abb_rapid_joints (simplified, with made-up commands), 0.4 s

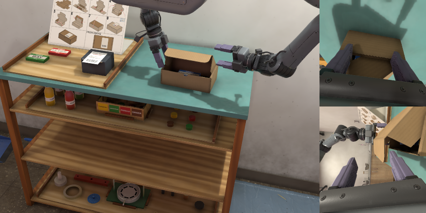R joints 52 51 -126 92 39 36 -51, 359 -115 195, 22 97 -10, 24 -16 -96, 70. L joints 71 37 -122 90 -29 -3 53, 422 152 84, 3 -36 -93, 100 7 0, 83. Torso joints 715. Base. Camera -1023 -435 860, 77 32 -55, 40 -92 2
T_ROB_R: MoveAbsJ [52.1,51.2,-125.8,91.9,38.7,36.1,-51.5], v10, fine, tool0;
T_ROB_R: g_MoveTo 69.8;
T_ROB_L: MoveAbsJ [70.9,37.0,-122.1,90.0,-28.9,-2.7,52.8], v10, fine, tool0;
T_ROB_L: g_MoveTo 83.2;
Set_torso [714.7];
Set_base [0.0,0.0,0.0];

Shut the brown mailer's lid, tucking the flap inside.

T_ROB_R: MoveAbsJ [52.8,57.8,-118.5,119.5,25.5,-7.9,-50.3], v300, fine, tool0;
T_ROB_L: MoveAbsJ [70.1,36.2,-122.5,89.4,-29.0,-3.5,53.0], v20, fine, tool0;
T_ROB_L: g_MoveTo 83.5;
Set_base [0.1,0.0,0.0];
